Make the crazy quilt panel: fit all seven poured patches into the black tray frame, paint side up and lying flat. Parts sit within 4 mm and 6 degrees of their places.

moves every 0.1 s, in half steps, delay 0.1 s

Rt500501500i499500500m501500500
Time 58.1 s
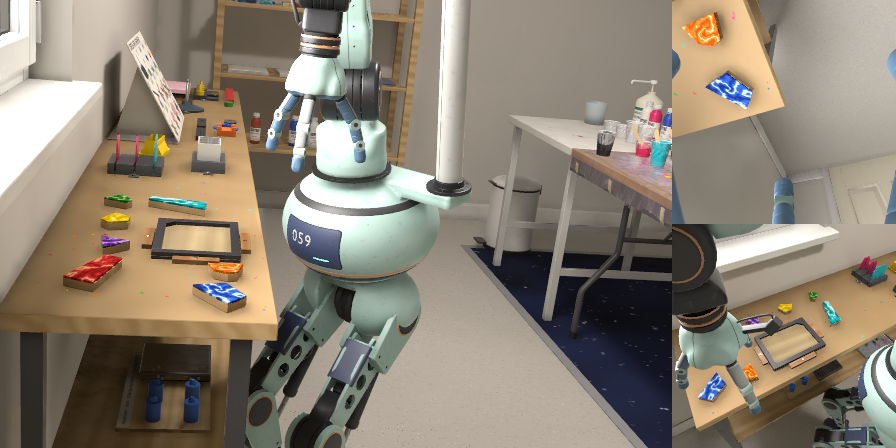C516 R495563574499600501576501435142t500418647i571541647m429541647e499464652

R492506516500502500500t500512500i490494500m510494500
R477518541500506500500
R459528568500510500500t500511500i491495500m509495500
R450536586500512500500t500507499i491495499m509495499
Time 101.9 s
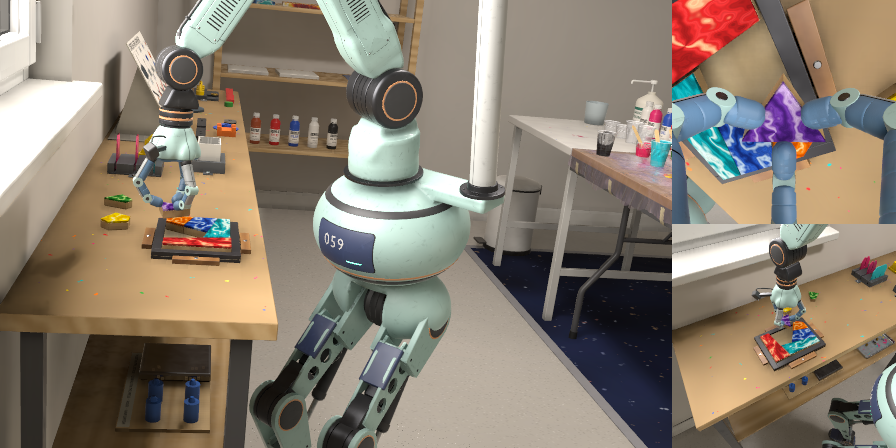C516 R434605628500600497434502575028t500477633i519510633m481511632e483474653

R504520501
R502506501500502500500
R502500501
hold
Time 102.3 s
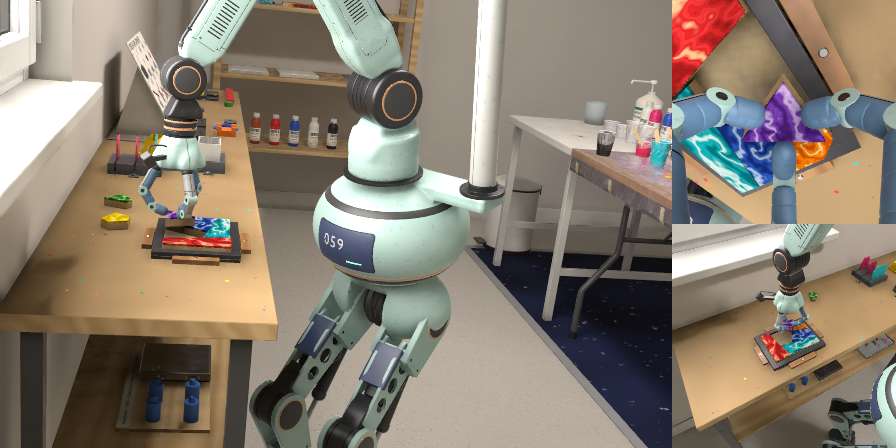C516 R436610629500600498443502582028t500477633i519510633m481511632e481476652

hold
R500502500
R500506500
R500512500
R498516499501500502500
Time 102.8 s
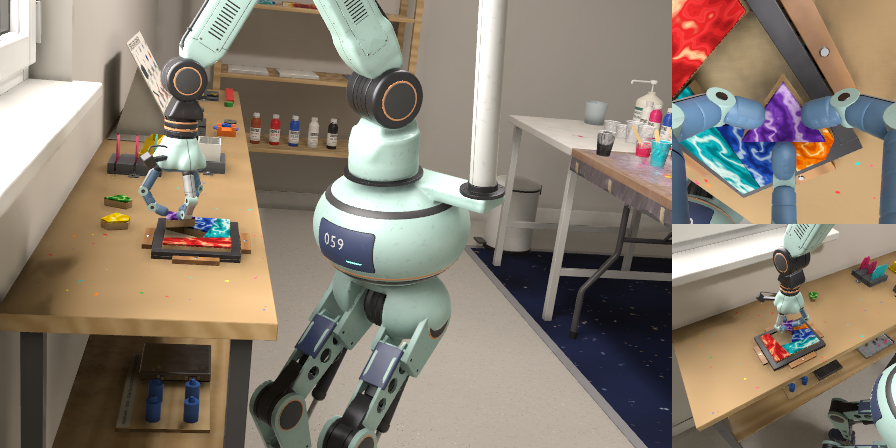C516 R436610629500600498443502582028t500477633i519510633m481511632e481476651

R498520499
R500520500
R499512504
R497504505
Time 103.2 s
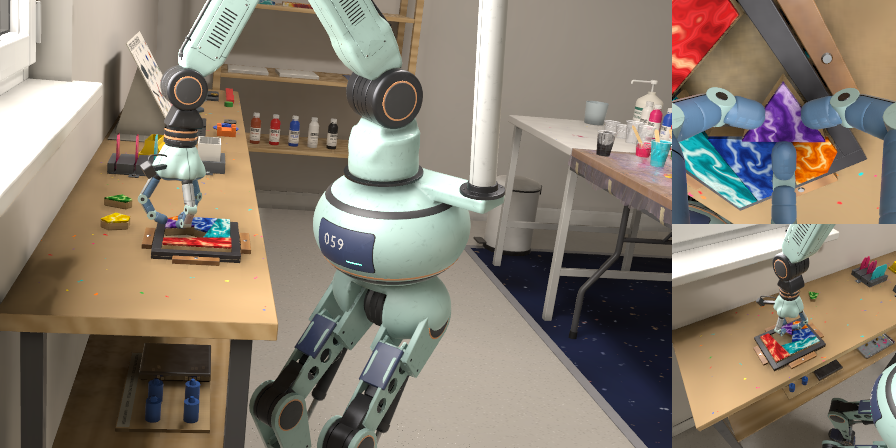C516 R436614629499600498443501582028t500477633i519510633m481511632e479478650

R497502505
hold
hold
hold
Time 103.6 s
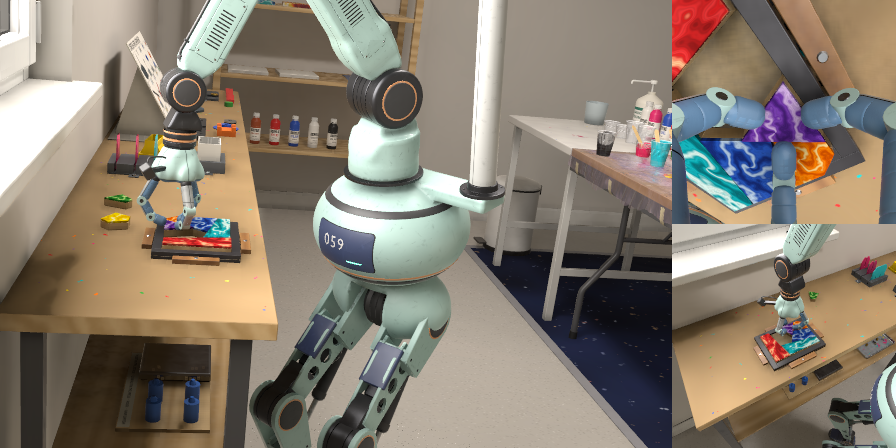C516 R435615630499600498443501582028t500477633i519510633m481511632e478479650

Rt500501499i498499499m502499499
Rt500499500i499500500m501500500
Rt500498500i502501500m498501500
Rt500496500i504502500m496502500
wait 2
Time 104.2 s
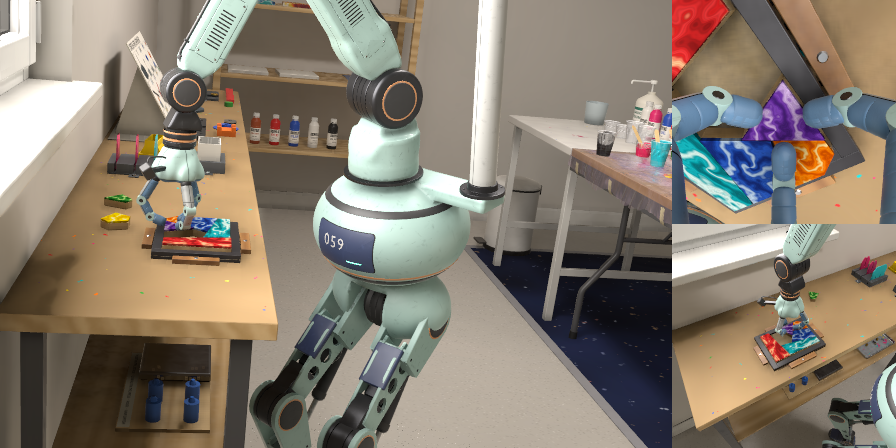C516 R435615630499600498443501582033t500475633i521511633m479512632e478479650

Rm498501500
hold
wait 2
R500472500t500495500i505503500m495503500
R491448502502502501500i505504500
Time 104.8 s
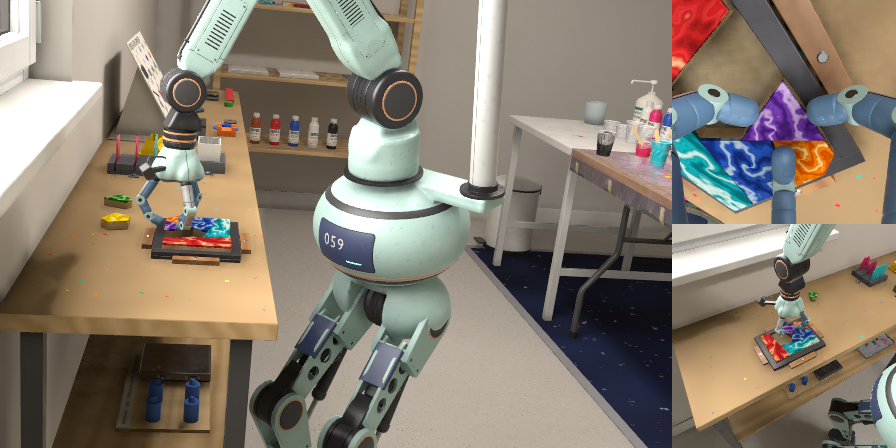C516 R435614630499600498443501582037t500473633i523512633m477513632e478479650

R459450514502508501500
R422468527501512498500
R403488532501514498500
R403500532502514499500
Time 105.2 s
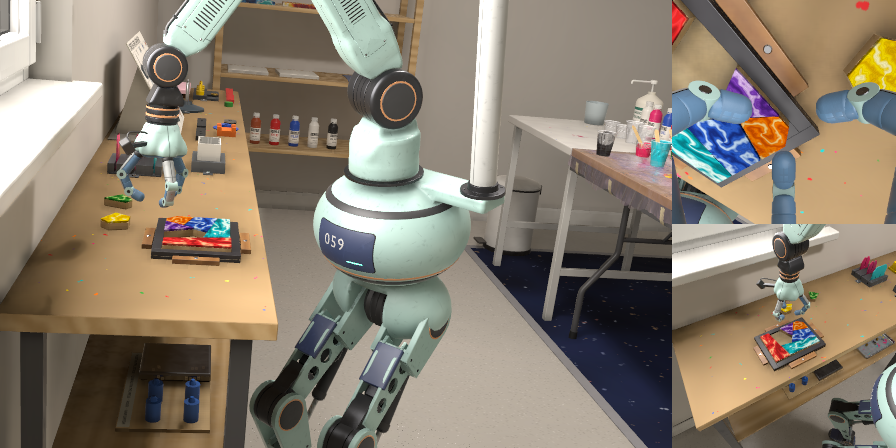C516 R424605634500600499449501586048t500468633i528516633m472516632e479476654

R418506528502512499500
R439508521502508501500
R464506511
R489502503501502502500
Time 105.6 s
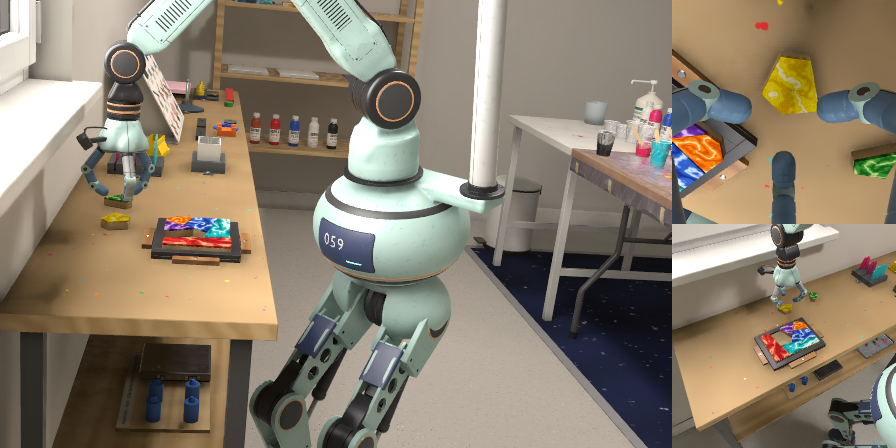C516 R407606639501600500456500590048t500468633i528516633m472516632e468483655

hold
hold
R500526500
R500550500
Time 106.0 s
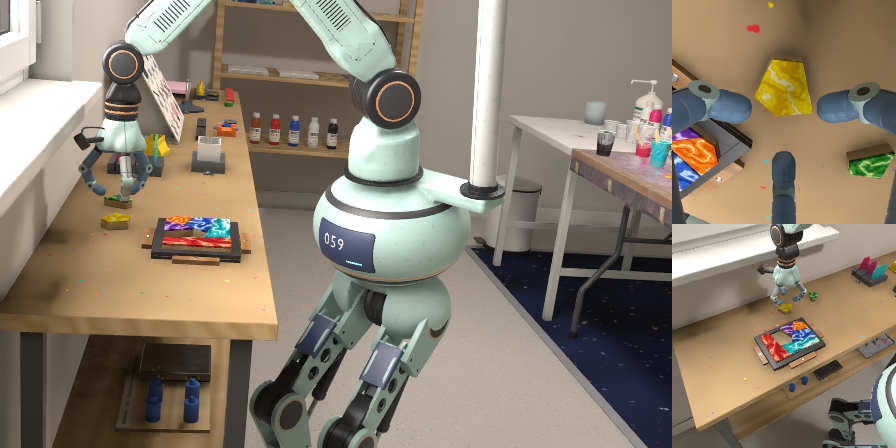C516 R407607639500600501456499590048t500468633i528516633m472516632e468484655

R500552500
R500538500
R500520500
R500506500
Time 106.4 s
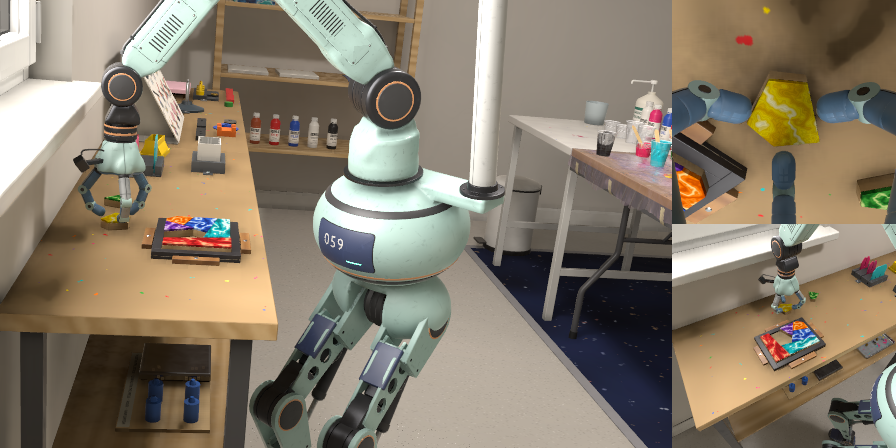C516 R407617639500600501456499590048t500468633i528516633m472516632e463489654

hold
hold
Rt500505500i496498499m504498500
hold
Rt500504500i496498500
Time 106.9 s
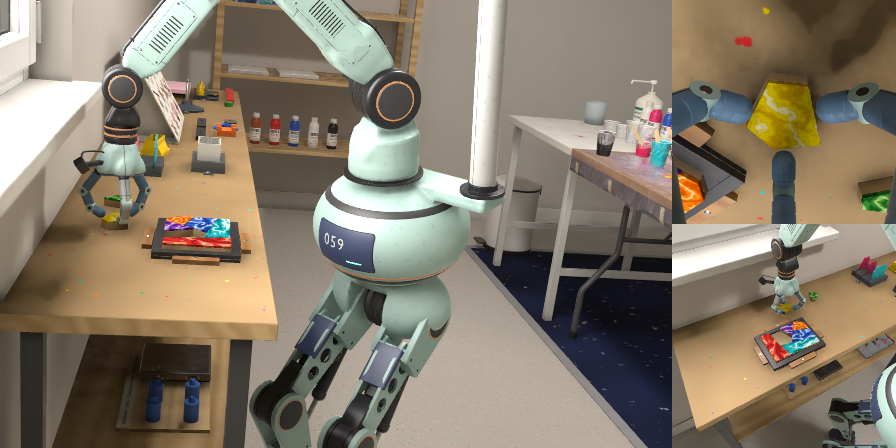C516 R407617639500600501456499590045t500470633i527515633m474515632e463489654

Ri499500500m501500500
Rt500503499i497498499m503499499
hold
R500498500
R500488500
R500476500
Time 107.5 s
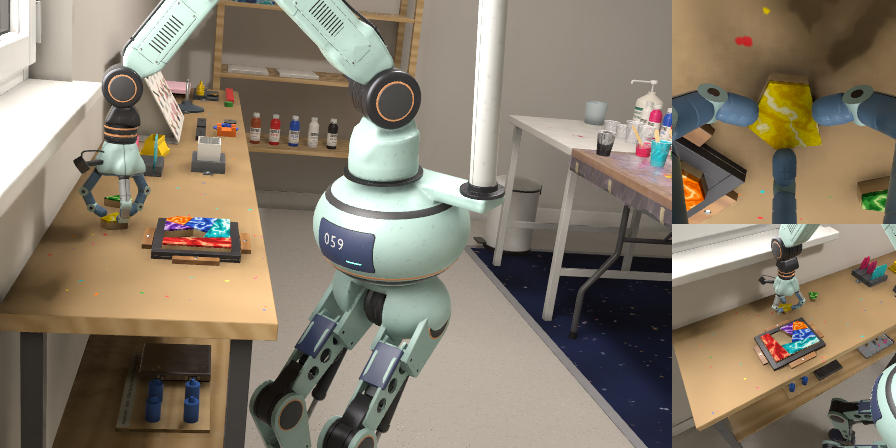C516 R407617639500600501456499590040t500473633i525515633m476515632e463489654

R500464500m502498499
R500458500
R500470500
hold
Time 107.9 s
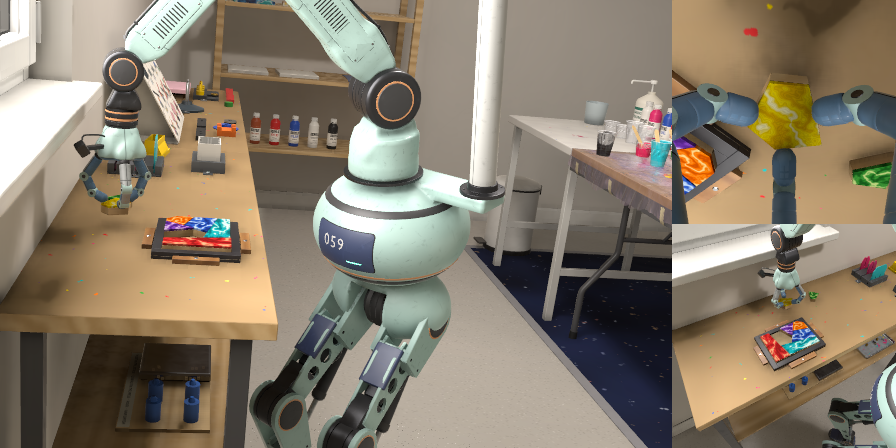C516 R407609639500600501456499590040t500473633i525515633m475514632e466486655

hold
hold
R523484492500476500500
R549468480500450500500
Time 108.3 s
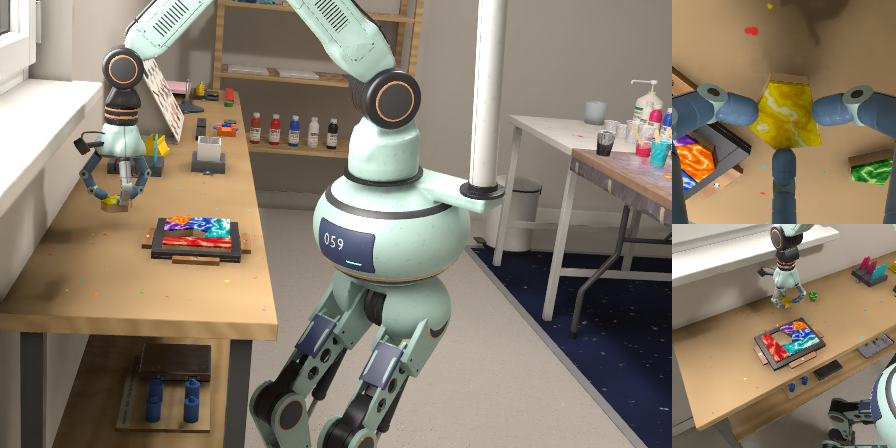C516 R407608639500600501454499589040t500473633i524515633m475514632e467485655

R577476467500434500500
R598492458500426500500
R603500455501426498500
R603500455501426498500
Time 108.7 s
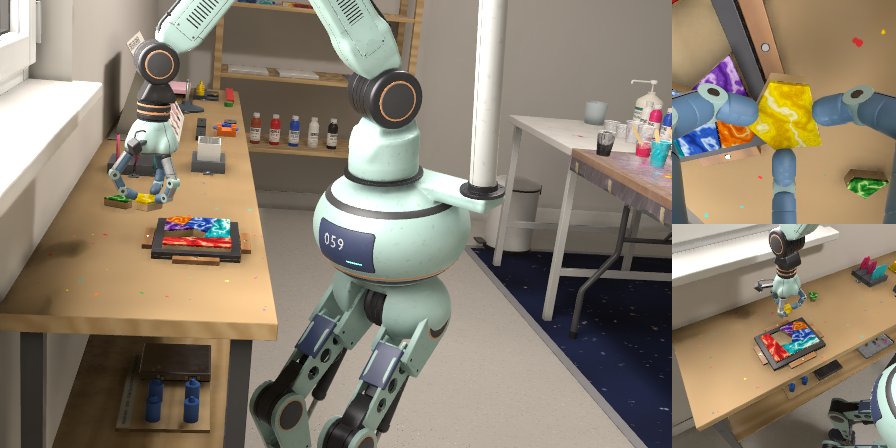C516 R425604631499600501417499555040t500473633i524515633m475514632e478477653

R591504460500434500500
R575512468500446500500
R544524481499468498500
R519530493499488498500
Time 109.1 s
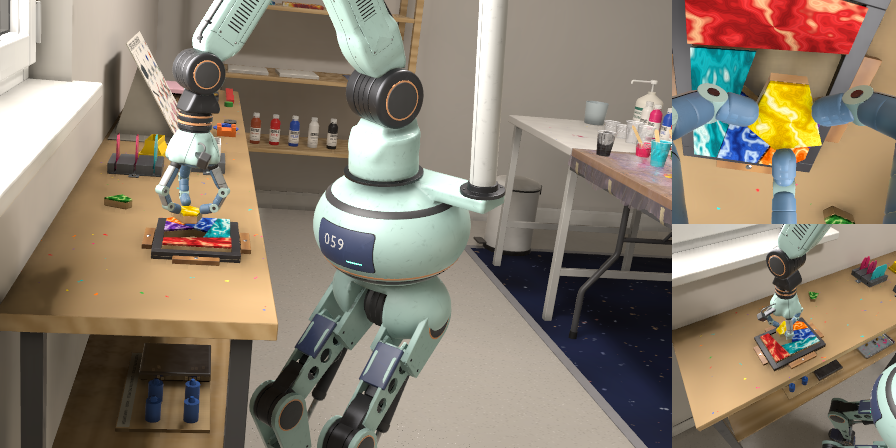C516 R444606624499600501401499512040t500473633i524515633m475514632e487473651

R504522499
R500508500
hold
R500500500500500500500
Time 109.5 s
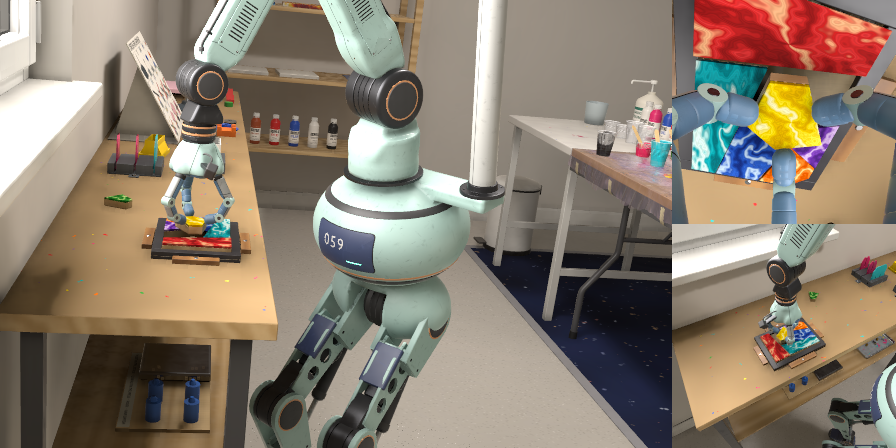C516 R445610623500600500400500510040t500473633i524515633m475514632e486474649

hold
R500502500
R500506500
R498512499
R498516499
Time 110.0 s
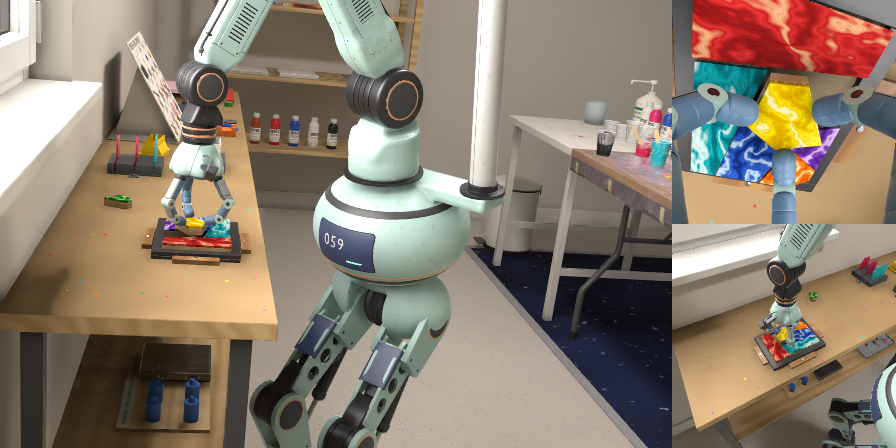C516 R445611623500600500400500510040t500473633i524515633m475514632e485475648

R499518502
R501518502498500499500
R502512501
R503506503
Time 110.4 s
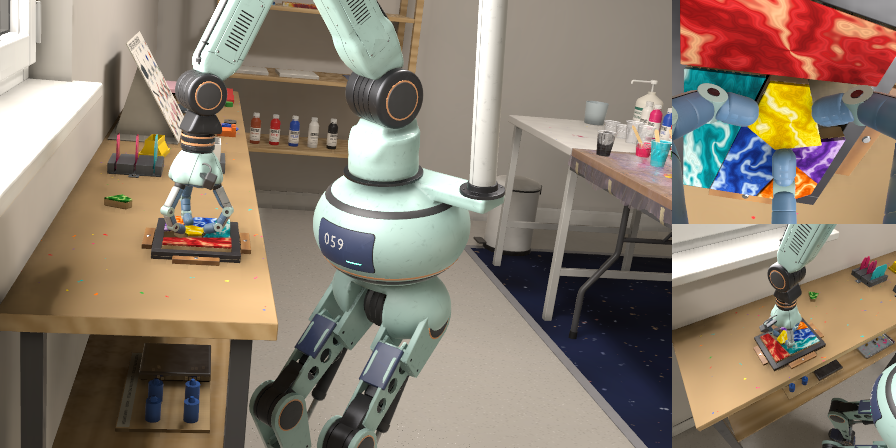C516 R445614623500600499400500510040t500473633i524515633m475514632e483477647

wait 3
Rt500501499i499499499m502499499
Rt500501500i499500500m501500500
Rt500498500i502501500m498501500
Rt500496500i503502501m497502501
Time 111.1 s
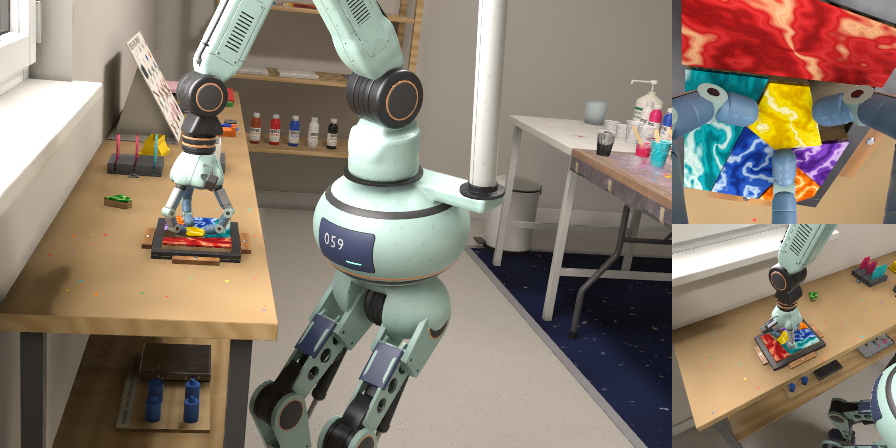C516 R445615624500600499400500510040t500473633i525515633m476514632e482477647

Ri503502500
Ri502501500
Rm497501501
hold
Rm497501501
hold
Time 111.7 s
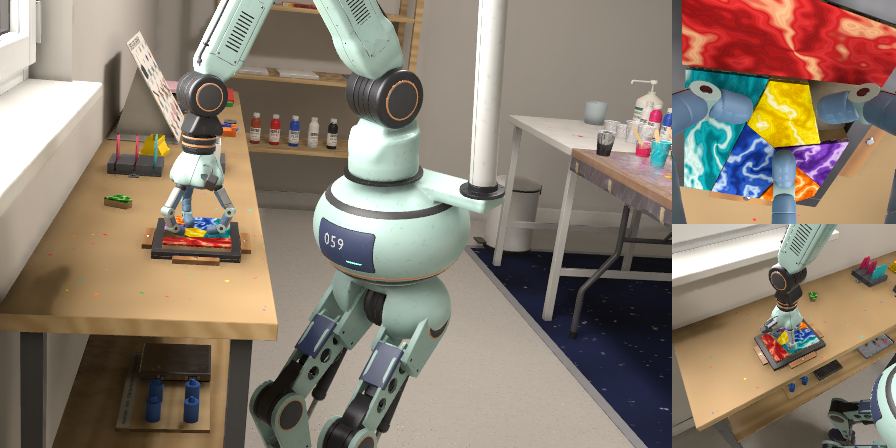C516 R445615624500600499400500510047t500469633i527516633m473516633e483477647

Rm497502501
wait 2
R500474500t500501500i498498499m502499499
R495446505500496500500t500503499i495496498m506497498
R473442530500486500500t500504499i494496497m508495497
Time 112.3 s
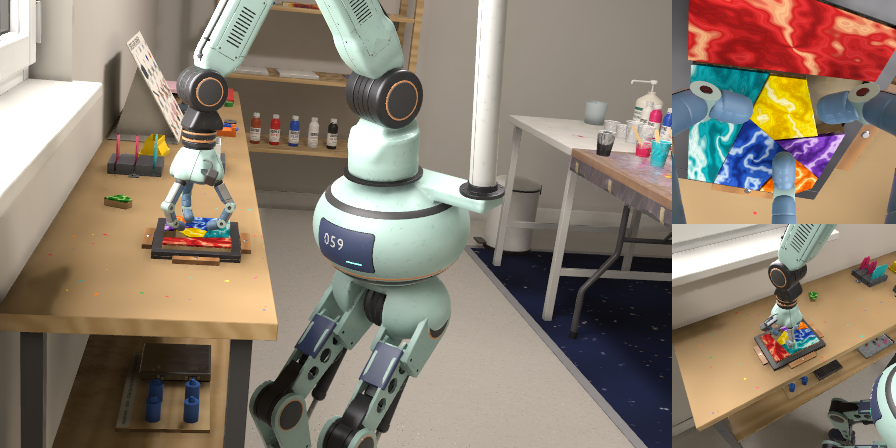C516 R445611624500600499400500509047t500469633i527516633m472516633e484476648

R447454558501478498500t500499500i501501500m500500501
R428474576502476499500
R422492585502474501500
R421500589502474501500i502501501
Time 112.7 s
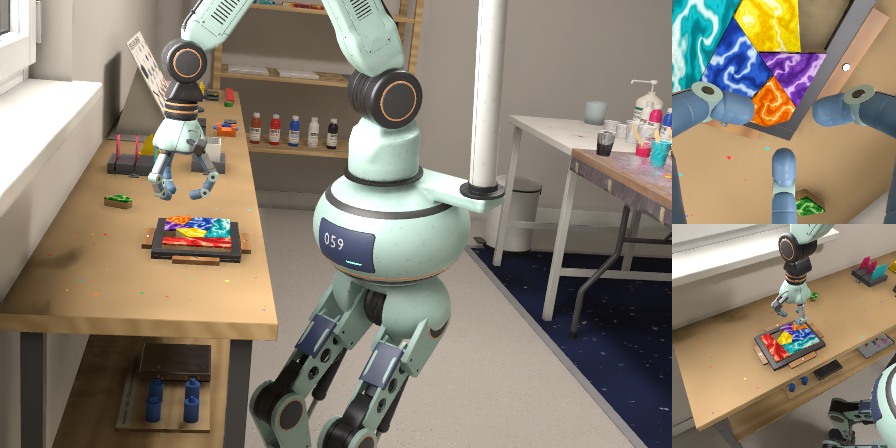C516 R433602637501600500400501493044t500469632i526515632m474515633e485472656

R419500588502474501500
R419504588501474502500
R421508589501474502500
R426512584502476501500
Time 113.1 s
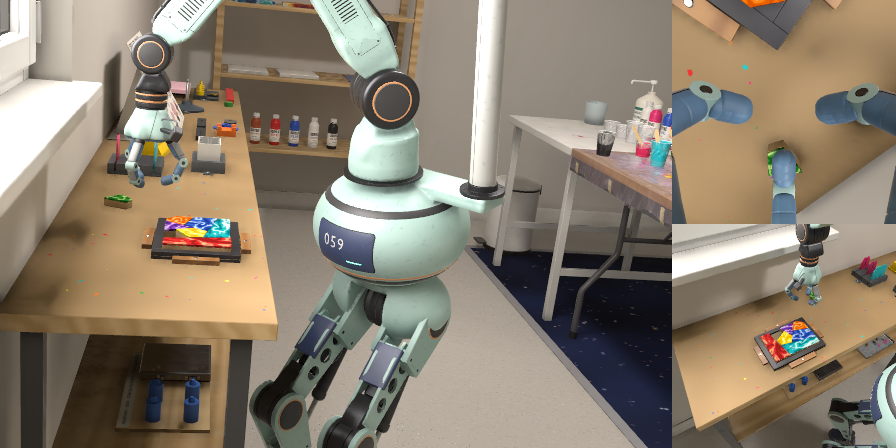C516 R415603656501600499404501473046t500469632i527516632m473515633e475476662

R432516577502478501500
R441516565501482502500
R456514550501486502500
R476508529501492502500
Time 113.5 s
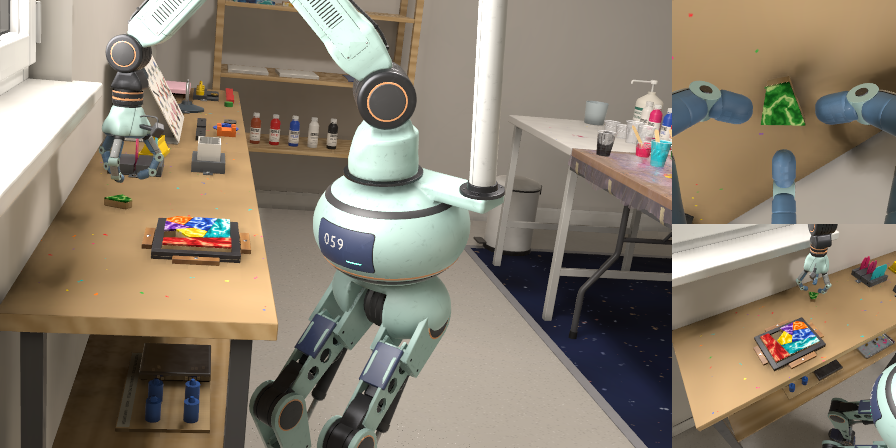C516 R401606672501600500409501459046t500469632i527516632m473515633e465483669

hold
R500502500502500501500
hold
hold
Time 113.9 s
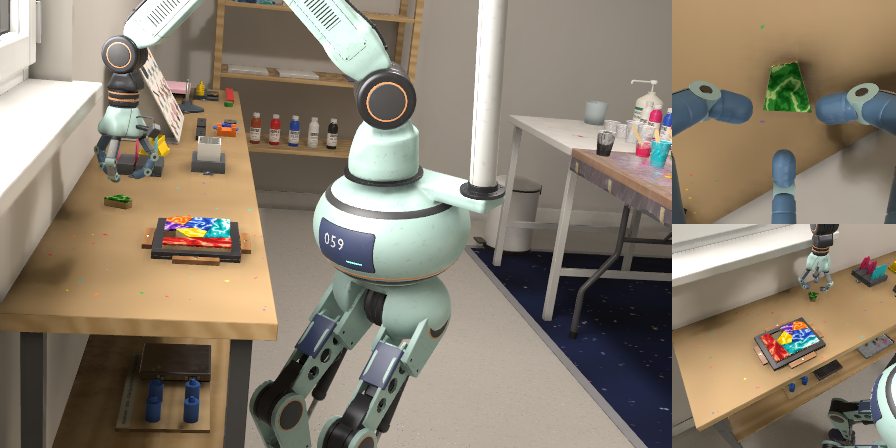C516 R400607674501600500410501457046t500469632i527516632m473515633e463484671

R501524498t500499501m501500500
R501548498t500502500i496498499m504498498
R498550499i499499500m501499500
R498540499t500503499i495497498m505497498
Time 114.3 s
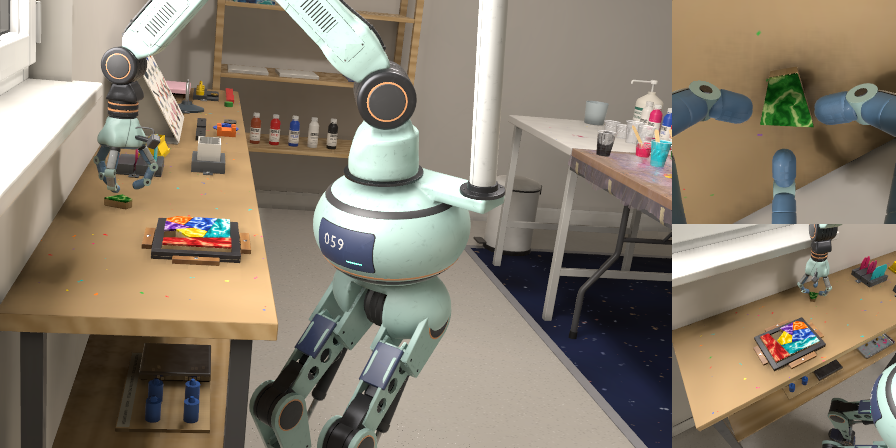C516 R400613674501600501410501457044t500469633i526515632m475515632e460487670

R500520500t500501500i500500501m499500501
hold
Ri502501501
R500500500m499501500
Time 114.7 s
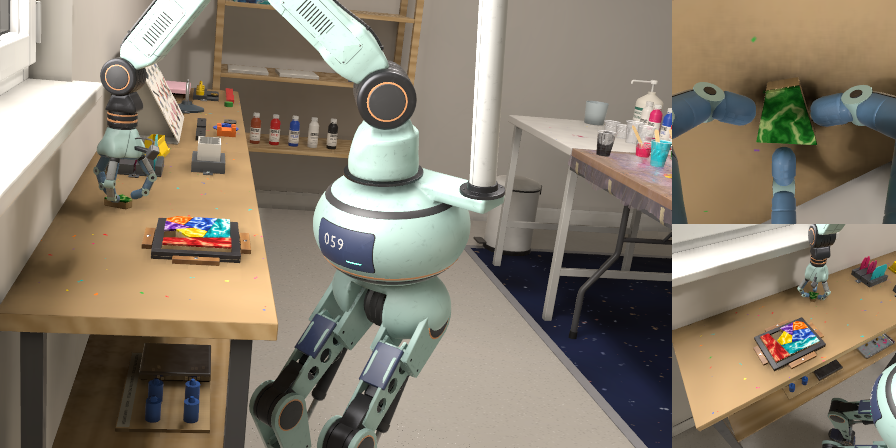C516 R399617674501600501410501457042t500471633i525514633m475514633e457490670

Rt500506500i496497500m505498500
Ri496497500
Ri496498500
Rt500503500i495498500m504497500
Rt500502500i496498500m503498500
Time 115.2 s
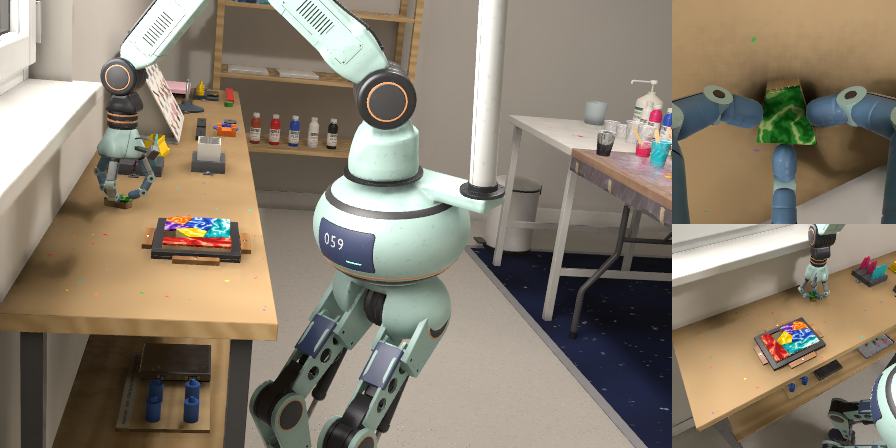C516 R399617674500600501410501457033t500476633i522512633m479513633e457490670

Rt500498500i499500500m500499500
Rt500500499i497498498m503498498
hold
R500498500t500503499i496498498m504498498
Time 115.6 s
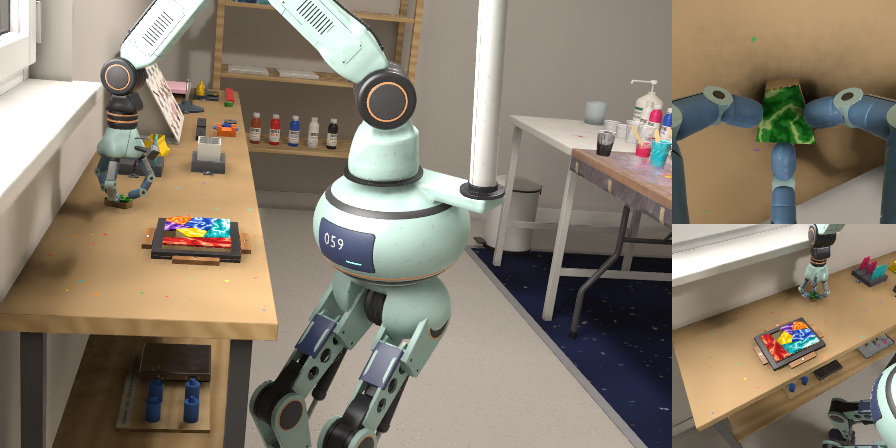C516 R399617674500600501410501457031t500476633i520512633m480511633e457490670

R500488500
R500476500
R500464500
R502458501
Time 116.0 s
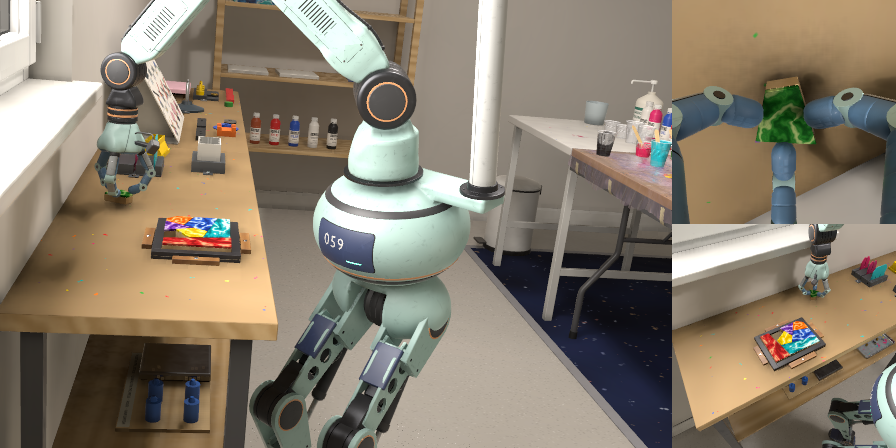C516 R399613674500600501410501457030t500476633i520512633m481511633e459488670

R500472500
hold
hold
R500500500
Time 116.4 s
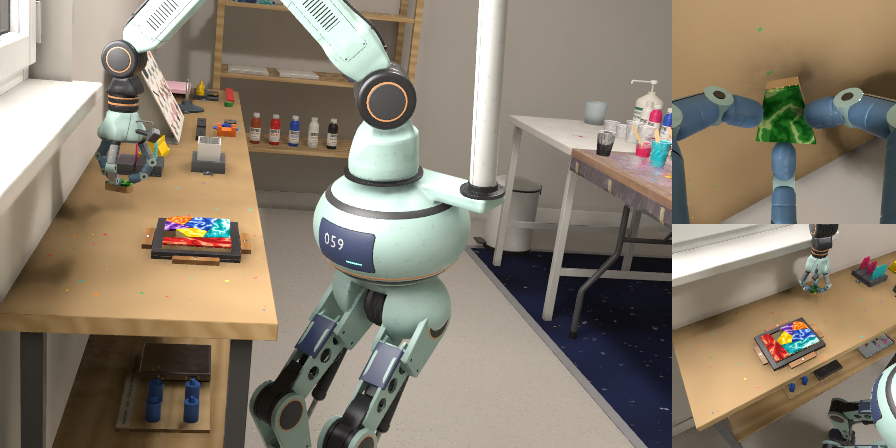C516 R399609674500600501410501457030t500476633i520512633m481511633e462485670

R503494497500494500500
R511476482500462500500
R524460465500428500500
R538470444500412500500
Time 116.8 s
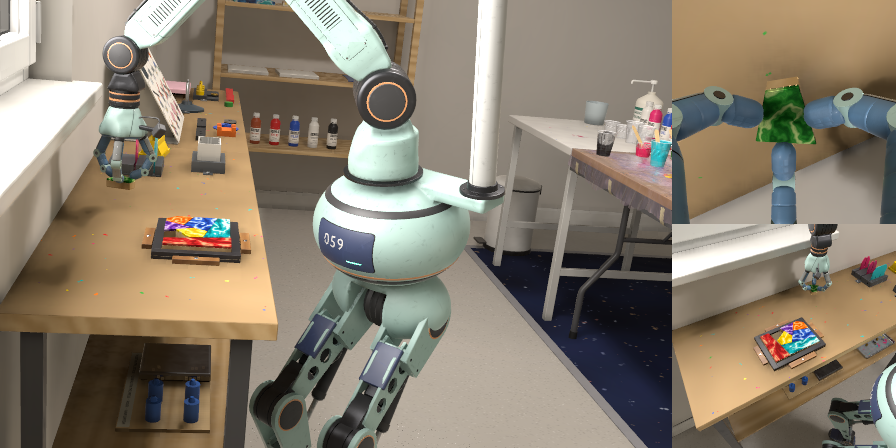C516 R401605671500600501420501440030t500476633i520512633m481511633e463484670

R548490428500406500500
R550498420500406500500
R553500419498404499500
R554500421498404501500
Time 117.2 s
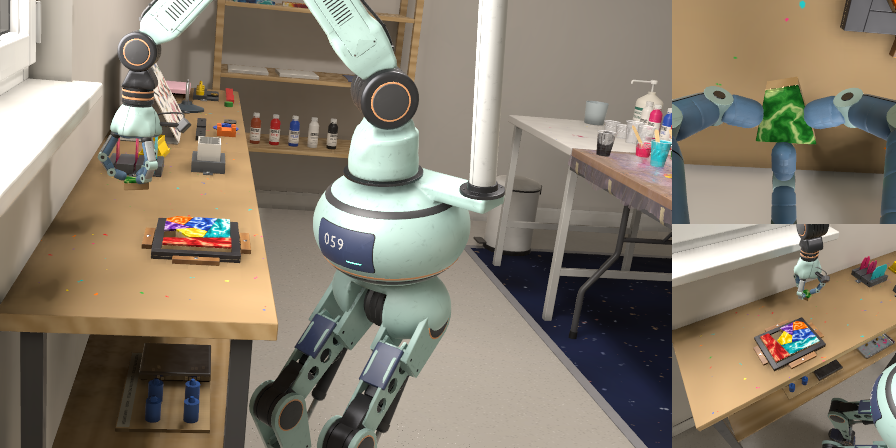C516 R411602655500600500479500402030t500476633i520512633m481511633e471478664

R552500423499406502500
R552500421500404500500
R552502421500404500500
R552502421499406502500
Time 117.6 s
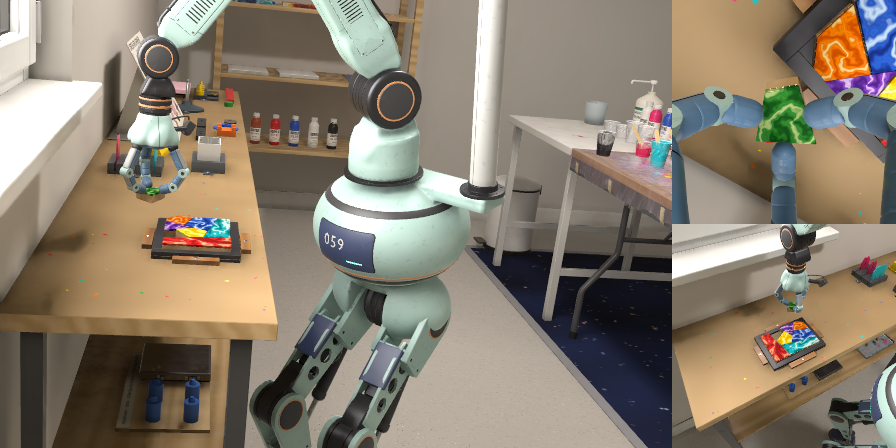C516 R423603638499600500550500413030t500476633i520512633m481511633e478476657

R552504423499408502500
R551510425500408500500
R545518431500416500500
R530528456498444499500
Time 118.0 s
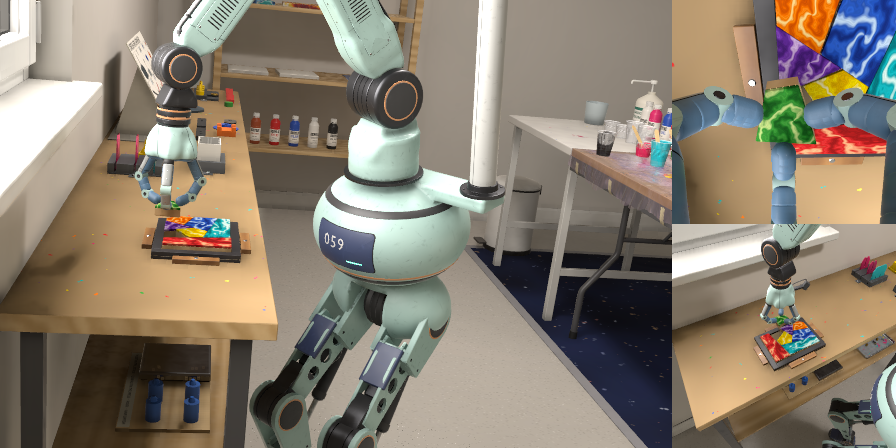C516 R434604621499600500594501466030t500476633i520512633m481511633e483475651

R515534481498474499500
R505522495
hold
R500500500
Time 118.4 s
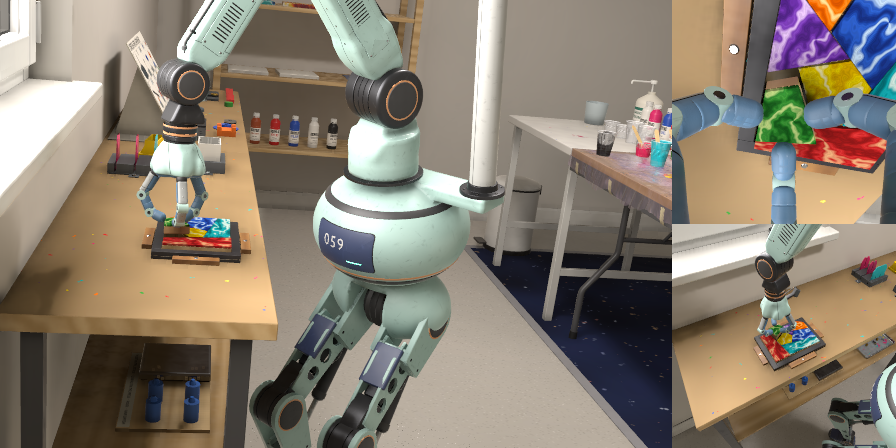C516 R437610617499600499599501485030t500476633i520512633m481511633e482478646

hold
R500500500500500500500
hold
R500502500
R498504499
R498508499
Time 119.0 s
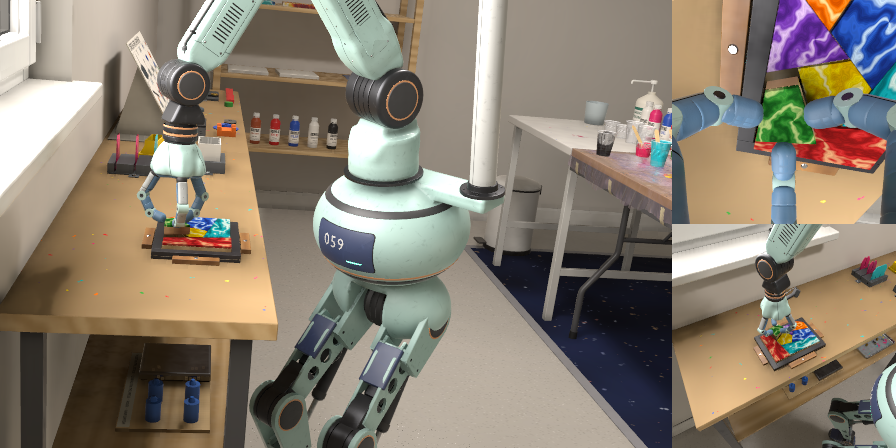C516 R437610617499600499599501485030t500476633i520512633m481511633e482478646

R500514500
R500518500
R500520500
R500516500
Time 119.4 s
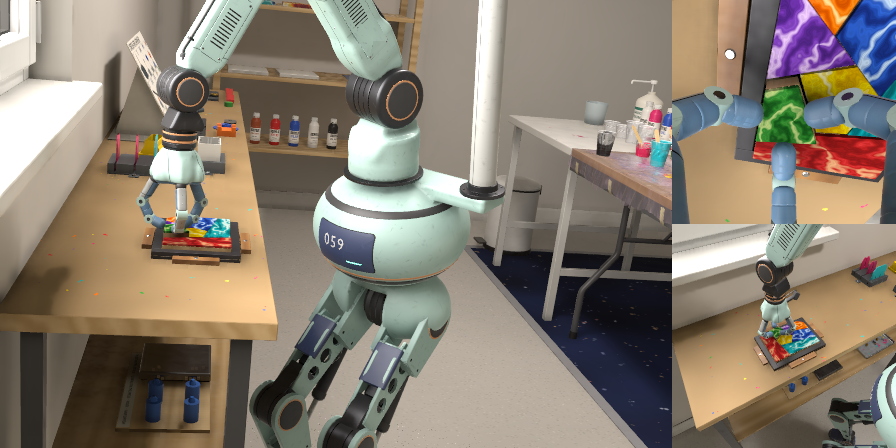C516 R437613617499600499599501485030t500476633i520512633m481511633e480479645

R500506500499500502500
hold
R500500500
hold
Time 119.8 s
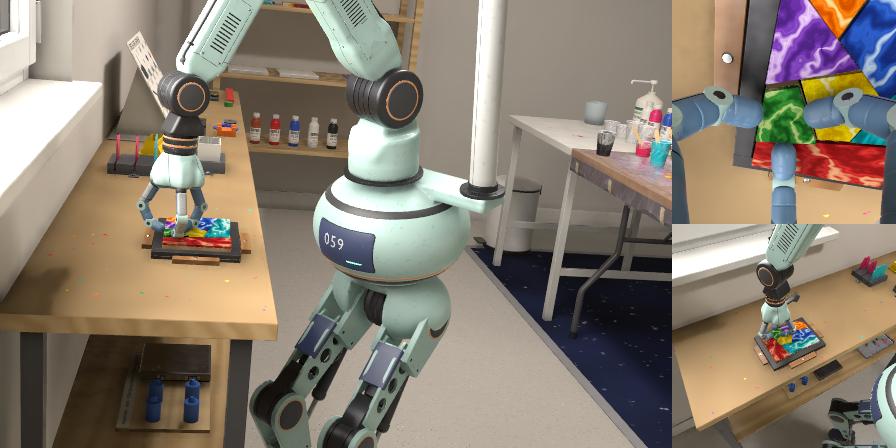C516 R437615617498600498599501485030t500476633i520512633m481511633e479480645

Rt500501499i498499499m502499499
Rt500499500i499500500m501500500
Rt500498500i502501500m498501500
Rt500496500i504502500m496502500
Rt500497500
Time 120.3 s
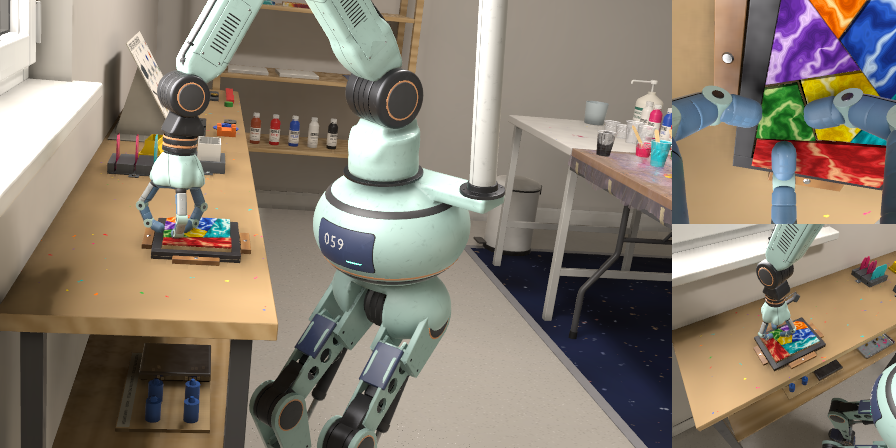C516 R437615617498600498599501485032t500475633i521512633m480511633e479480645

hold
hold
Ri501501500
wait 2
R500468500t500494503i510506508m490506508
R501432504502500499500t500486510i515509512m484510512
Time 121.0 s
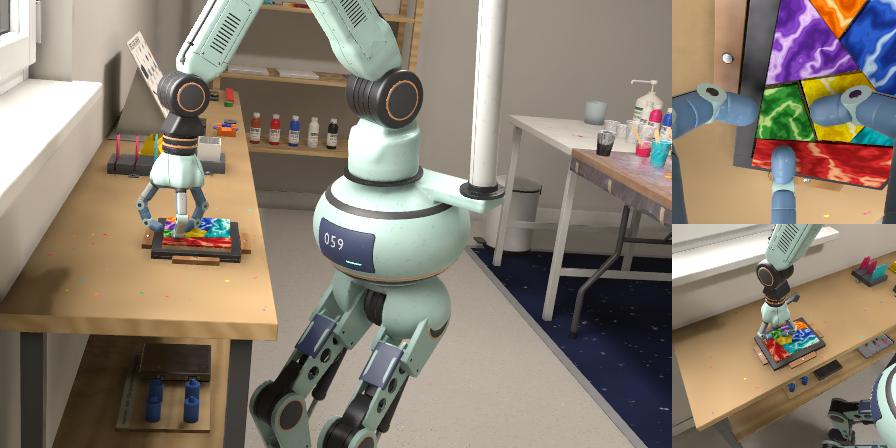C516 R437615617498600499599501485039t500472633i524514633m477513633e479480645

R505406526t500472513i522513512m477514512
R509396552i519511507m480512507
R513404576501498498500
R514416588i506503501
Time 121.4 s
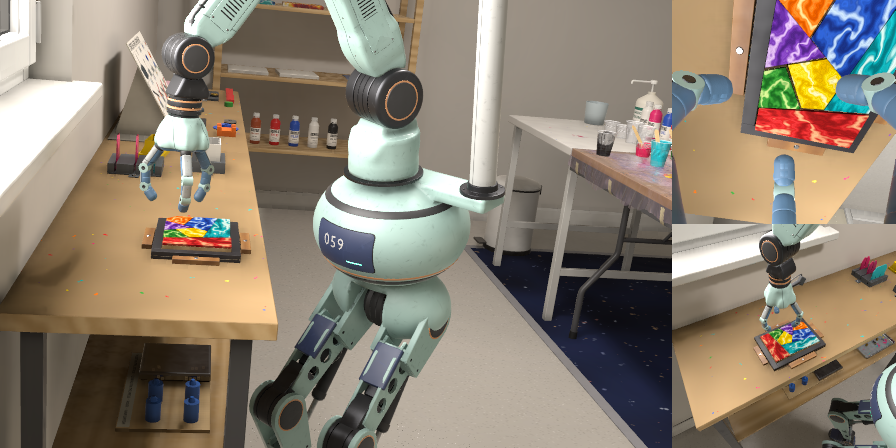C516 R438596623499600499599501485087t500448646i544526646m456526646e490470654

R512432580503500497500
R510448563t500498499
R505470536
Rt500499500
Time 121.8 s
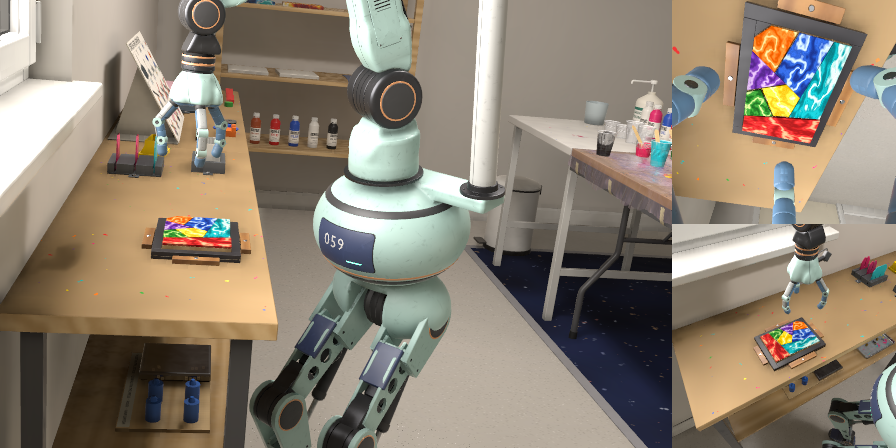C516 R441580640500600500599500485099t500443646i550529647m450529646e503463665

hold
hold
hold
hold
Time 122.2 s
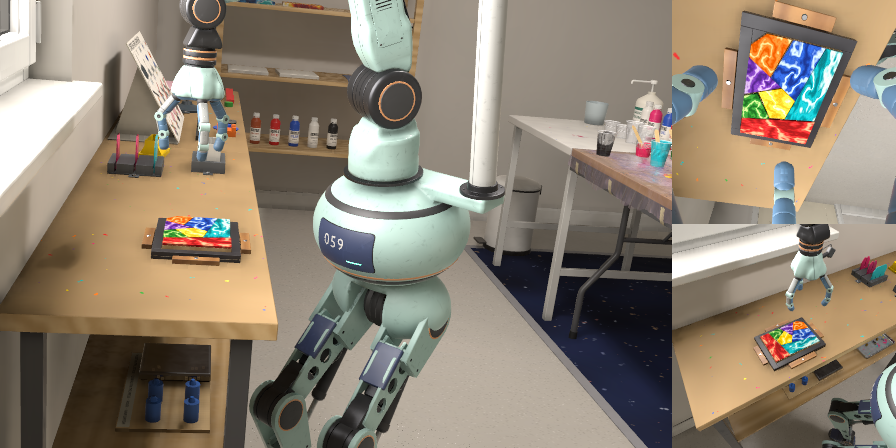C516 R441579641500600500599500485100t500442646i550529647m450529646e504462665

hold
hold
hold
hold
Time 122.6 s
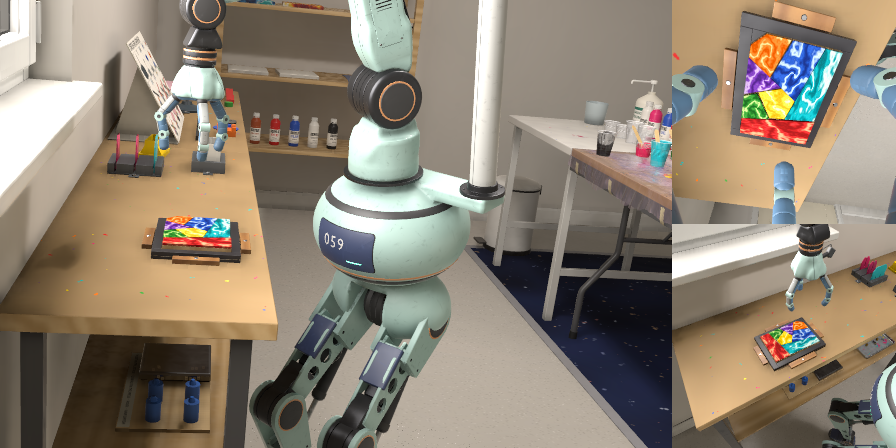C516 R441579641500600500599500485100t500442646i550529647m450529646e504462665

hold
hold
hold
hold
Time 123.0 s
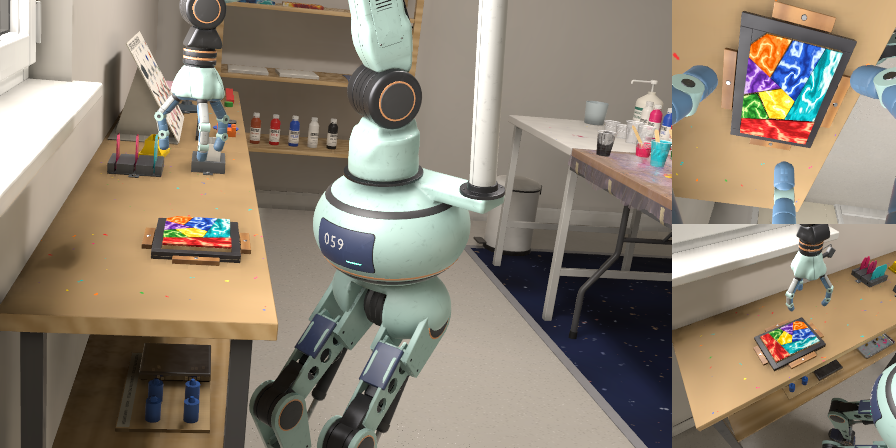C516 R441579641500600500599500485100t500442646i550529647m450529646e504462665

done
